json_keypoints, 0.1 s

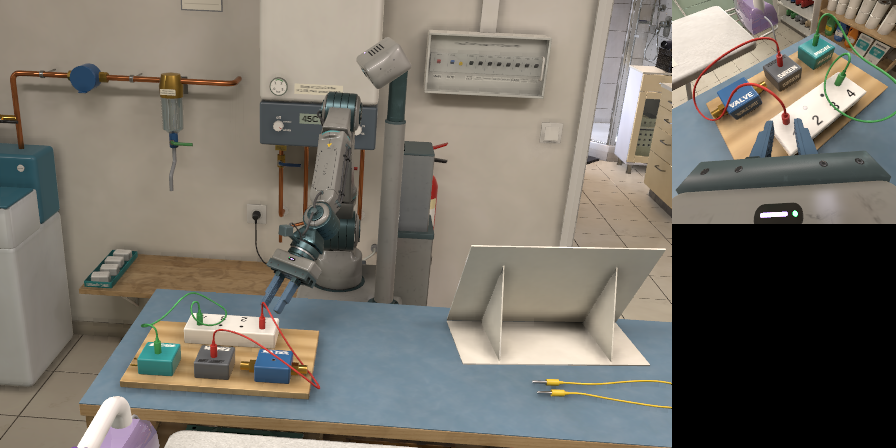R 178 535 963, 42 61 -67, 83 -56 1, 28. Base. Camera -18 1931 1705, 4 -93 -36, -100 -6 4
{"arm": {"points": [128.0, 461.3, 1043.3, 158.0, 548.3, 962.5, 198.2, 521.3, 962.9]}, "base": [0.0, 0.0, 0.000]}

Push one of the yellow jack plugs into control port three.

{"arm": {"points": [104.9, 442.3, 1087.0, 131.5, 528.6, 1004.4, 172.5, 503.1, 1005.0]}}
